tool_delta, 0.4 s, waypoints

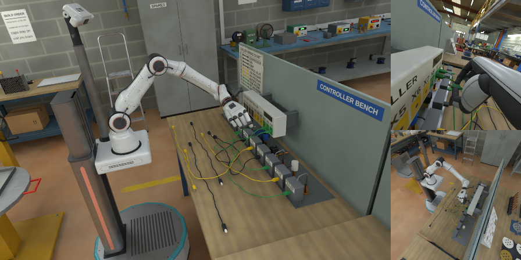R 229 722 1296, 46 84 -29, 6 -36 -93, 0, tips 25 52 154, 26 81 156, 9 64 88, -14 61 79, -32 60 72. Base. Camera 912, -5 47 88, 99 11 0

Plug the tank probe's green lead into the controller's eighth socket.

R511497504503501494500t502510495i501494498m500500500r499501500l501500500 B500500500
